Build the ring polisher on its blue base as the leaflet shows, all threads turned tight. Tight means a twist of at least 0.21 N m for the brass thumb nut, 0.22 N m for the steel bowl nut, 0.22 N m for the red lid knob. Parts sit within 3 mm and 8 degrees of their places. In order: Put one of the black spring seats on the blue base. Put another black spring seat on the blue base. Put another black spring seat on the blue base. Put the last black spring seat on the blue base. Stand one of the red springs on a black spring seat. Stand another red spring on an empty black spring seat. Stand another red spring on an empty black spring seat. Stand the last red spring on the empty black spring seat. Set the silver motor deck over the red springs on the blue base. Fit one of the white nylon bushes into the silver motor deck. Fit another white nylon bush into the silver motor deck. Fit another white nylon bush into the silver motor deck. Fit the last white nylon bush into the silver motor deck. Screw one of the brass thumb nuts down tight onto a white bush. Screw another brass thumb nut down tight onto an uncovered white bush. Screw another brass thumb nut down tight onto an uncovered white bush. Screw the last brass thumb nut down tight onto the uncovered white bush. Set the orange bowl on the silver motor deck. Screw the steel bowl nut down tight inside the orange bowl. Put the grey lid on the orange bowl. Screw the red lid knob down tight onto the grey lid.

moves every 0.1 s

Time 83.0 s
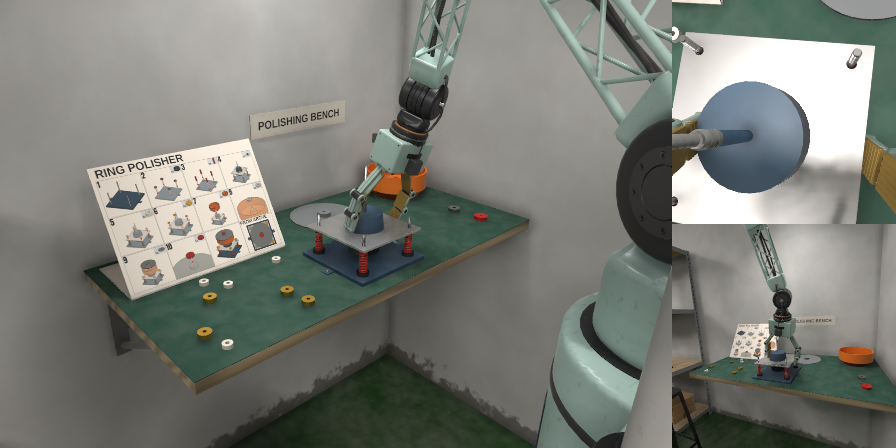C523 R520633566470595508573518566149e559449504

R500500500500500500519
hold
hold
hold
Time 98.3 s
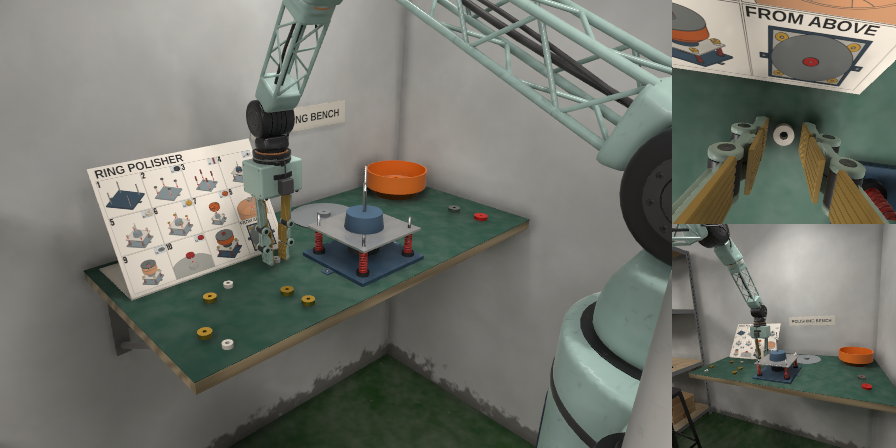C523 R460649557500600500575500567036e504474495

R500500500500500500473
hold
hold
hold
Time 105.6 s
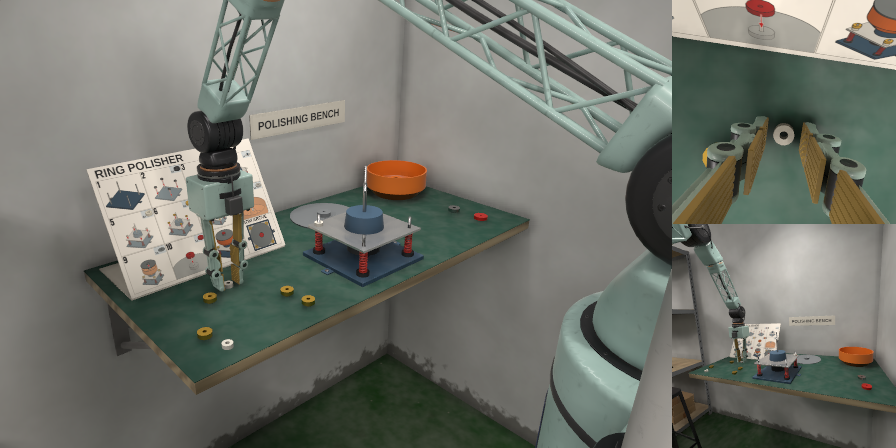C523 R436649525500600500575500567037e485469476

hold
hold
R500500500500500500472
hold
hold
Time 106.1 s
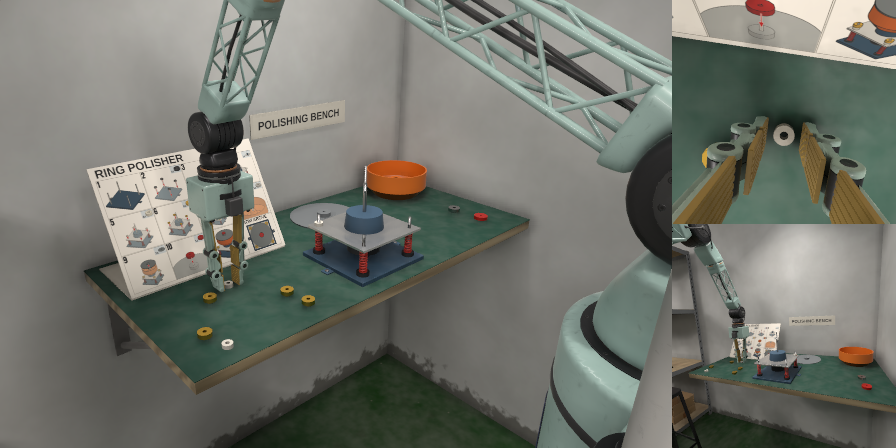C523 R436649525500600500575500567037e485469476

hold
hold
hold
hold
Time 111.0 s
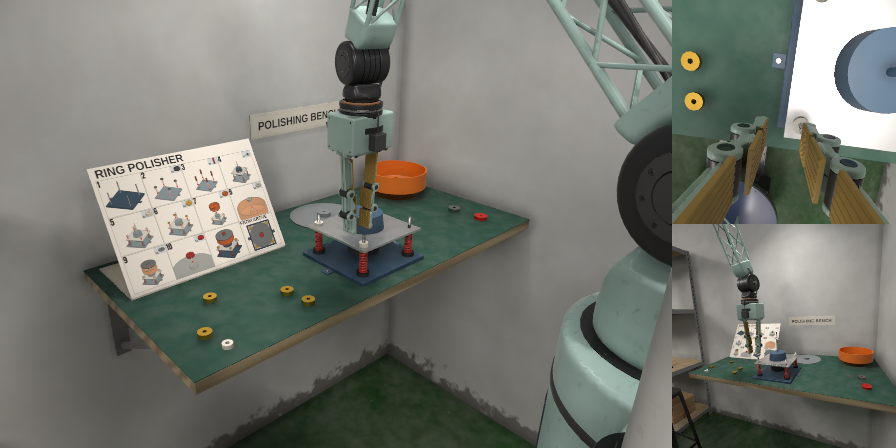C523 R508616529500600501575500567037e536428478

R467506467
R463511464
R464512463
R464513463
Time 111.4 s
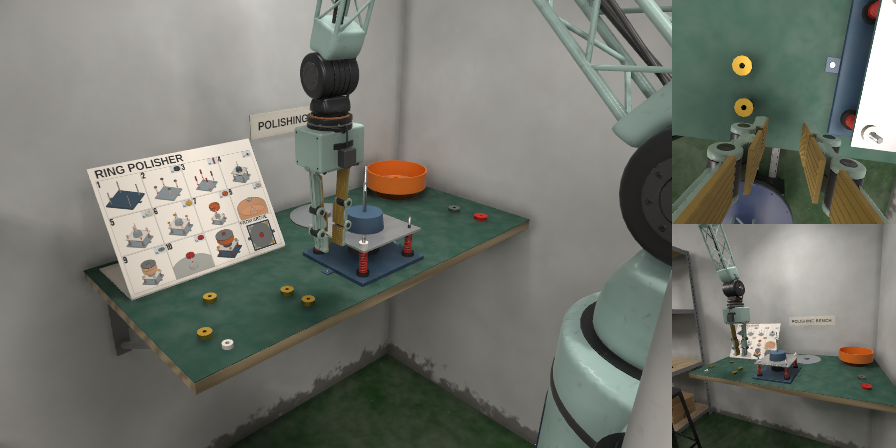C523 R492620513501600501575499567037e523429471

R464515464
R464516464
R464516464
R464517464
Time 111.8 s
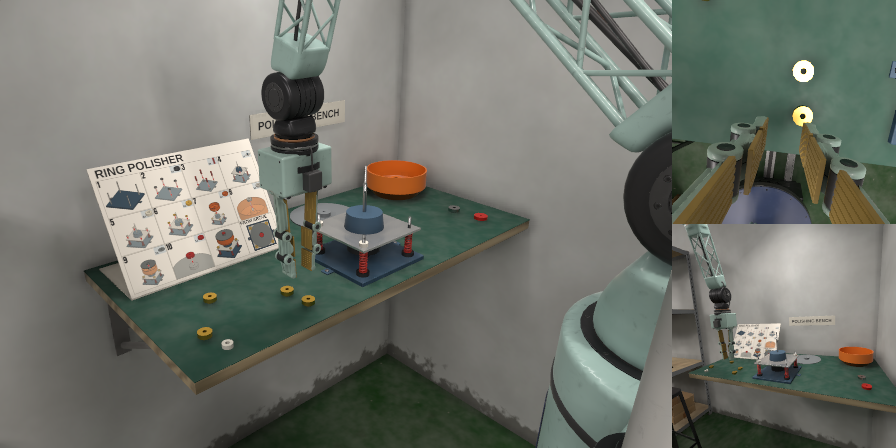C523 R476627497501600501575498567037e508433464

R465518465
R465517465
R464517465
R464518465
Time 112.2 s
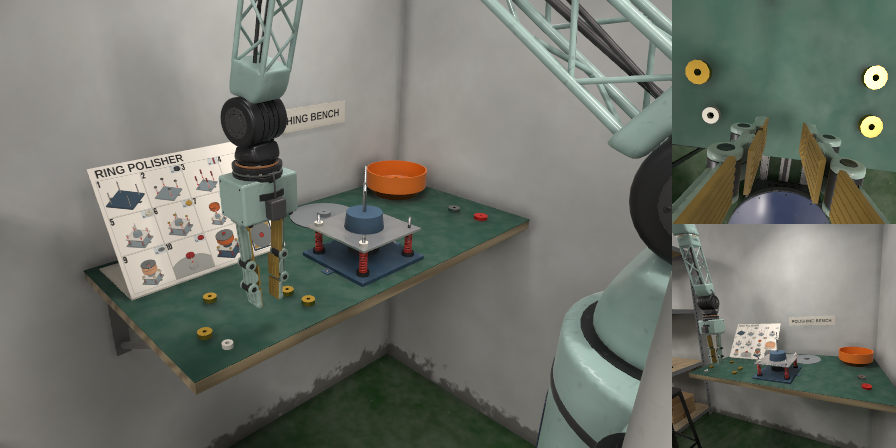C523 R460635482501600501575498567037e493439456

R465518466
R469517468
R473515473
R480510481
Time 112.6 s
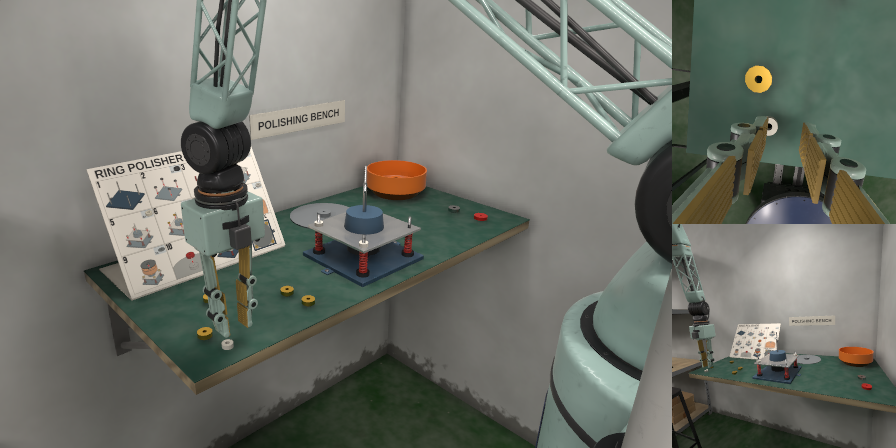C523 R447642469501600501574498567037e480446447

R488506488
hold
R499501499
hold
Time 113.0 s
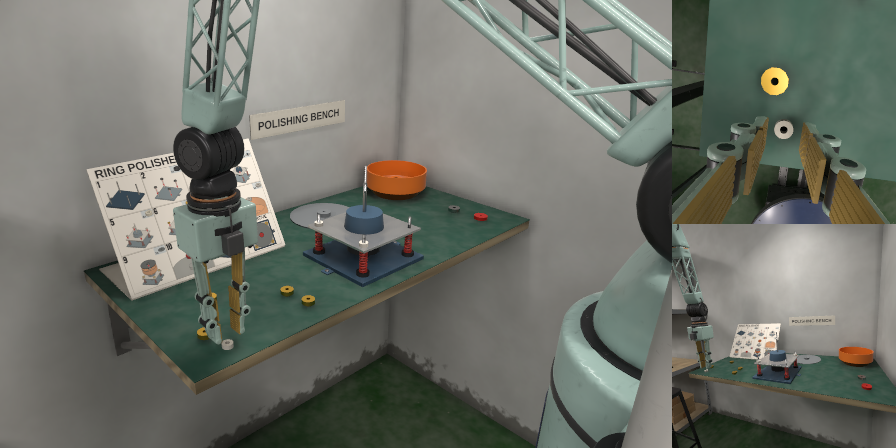C523 R445643467500600500575499567037e478447445

hold
R500502500
R500506500
R500511500
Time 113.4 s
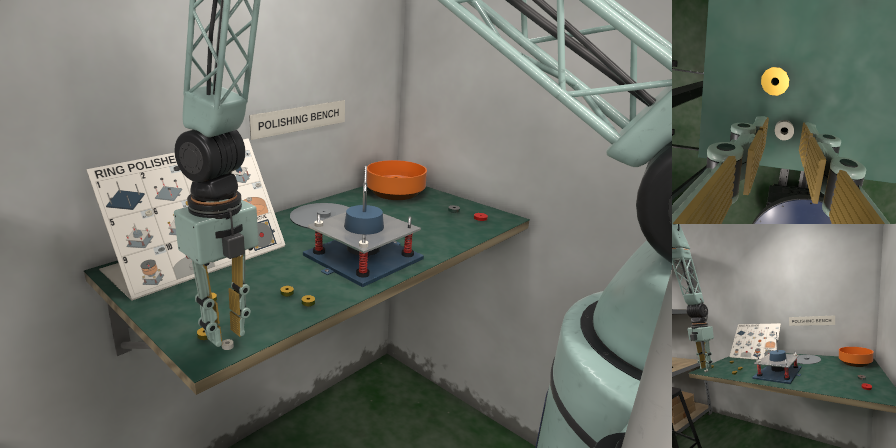C523 R445645467500600500574500567037e478448446

R500513500
R500511500
R500507500
R500503500
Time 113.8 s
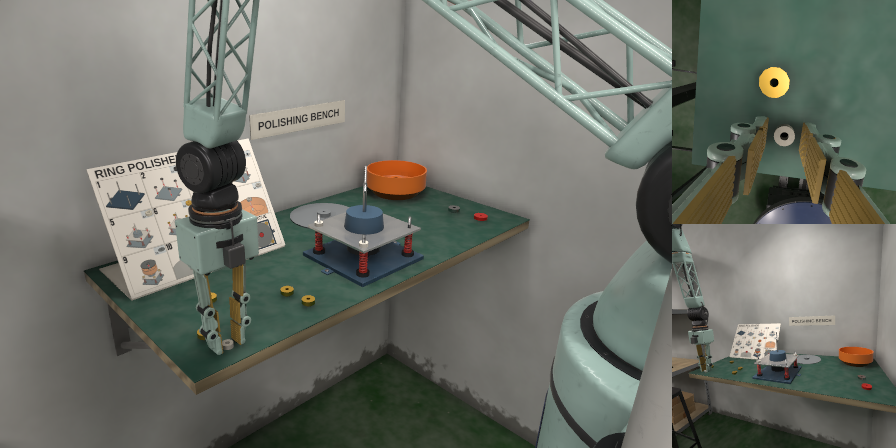C523 R445649467500600500575500567037e475452447

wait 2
R501500500500500500472
hold
R500500500
hold
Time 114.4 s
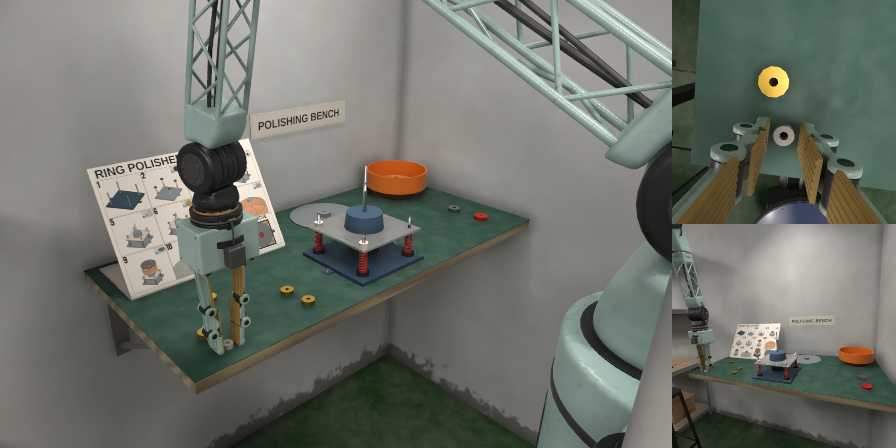C523 R445649467500600500575500567027e475452448

hold
hold
hold
hold
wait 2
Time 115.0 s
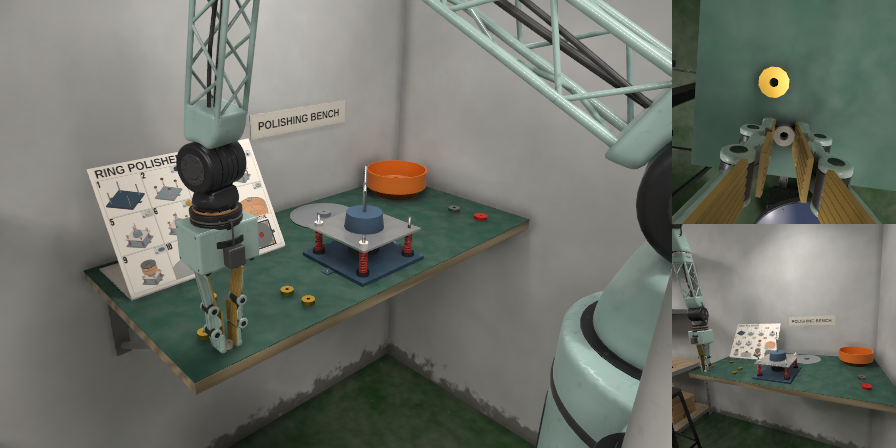C523 R445649467500600500575500567021e475452448

R504497504
R509494509
R517489516
R524486523
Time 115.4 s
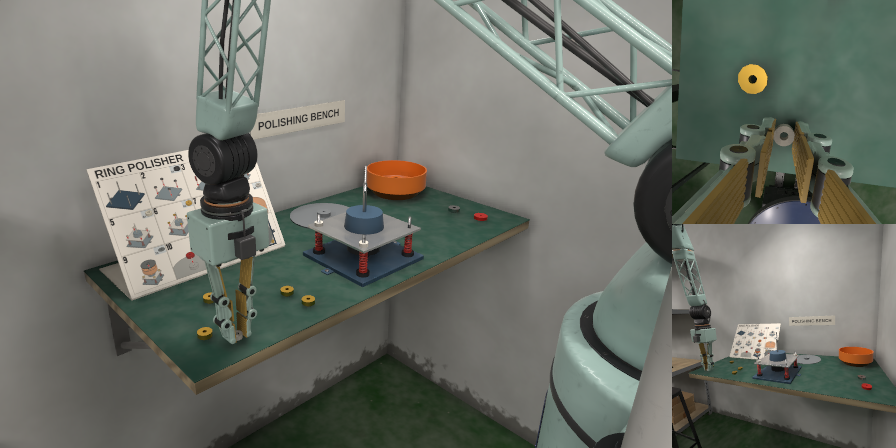C523 R451646472499600500574500567021e479449450

R530482530
R534480533
R535480534
R536481534
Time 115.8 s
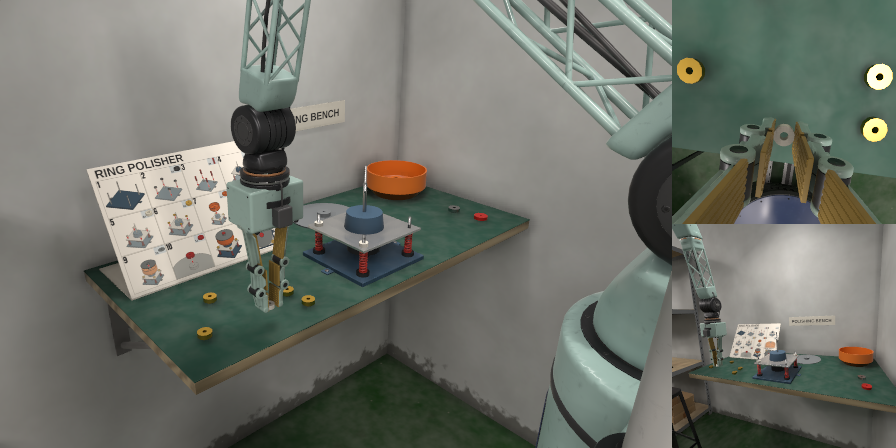C523 R466637487499600500574501567021e493442459

R535482535
R536482535
R536482535
R536483535
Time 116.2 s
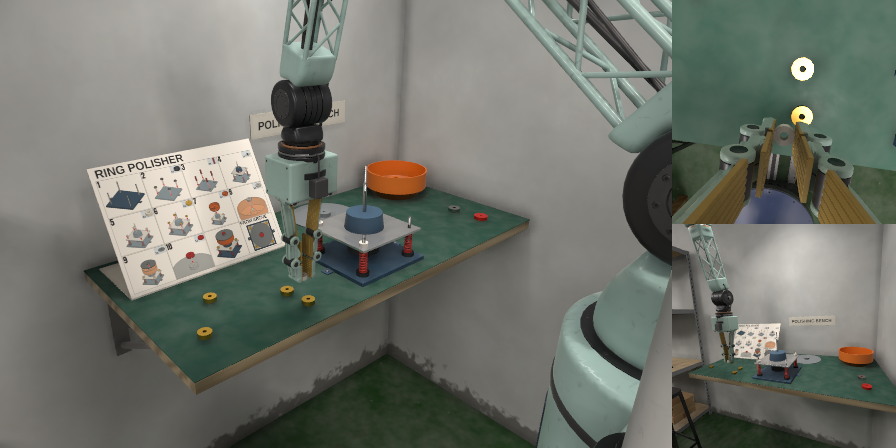C523 R482629502499600499574502567021e509436467

R536484536
R537484536
R537485536
R537486536
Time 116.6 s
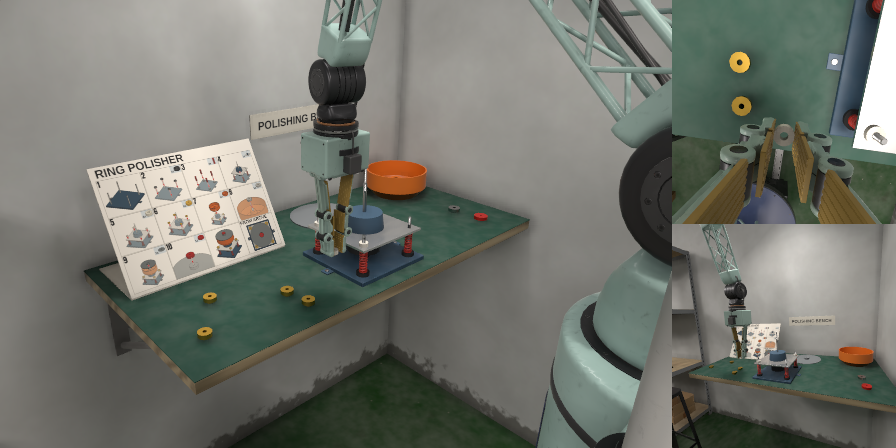C523 R498622517499600499575501567021e524431474

R537487536
R537488537
R537490537
R537491537
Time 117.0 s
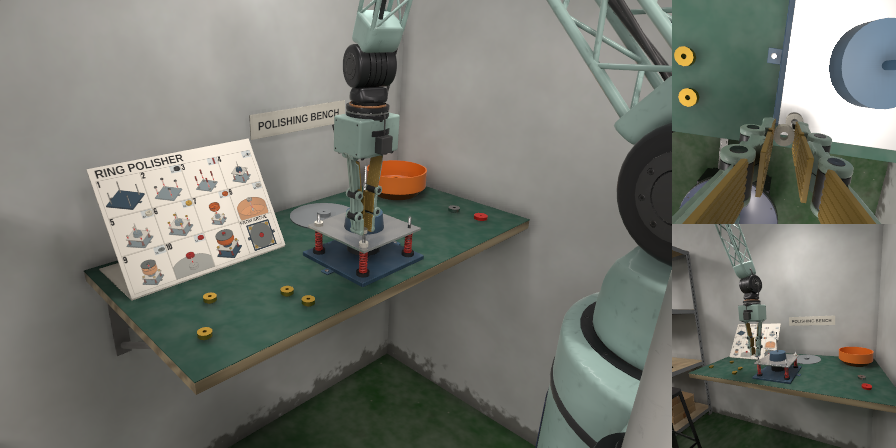C523 R514617533499600499574502567021e538430480

R538492537
R538494537
R538497537
R537500537
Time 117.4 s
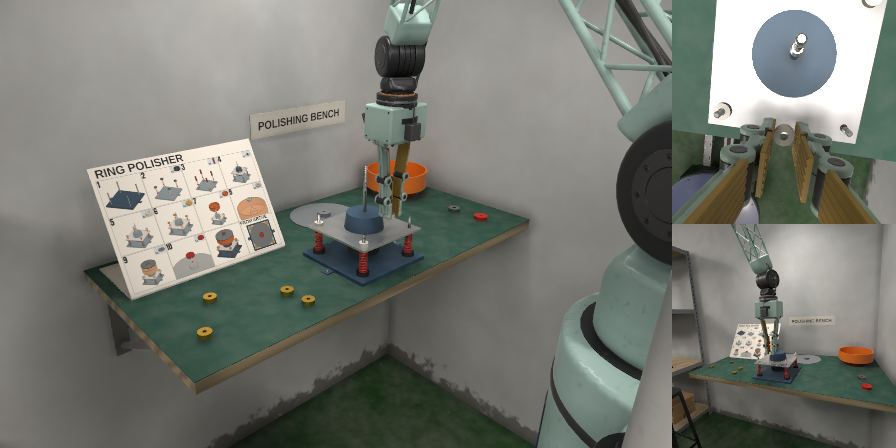C523 R531615549499600499574502567021e551431487

R534504534
R529506529
R520507520
R511505511
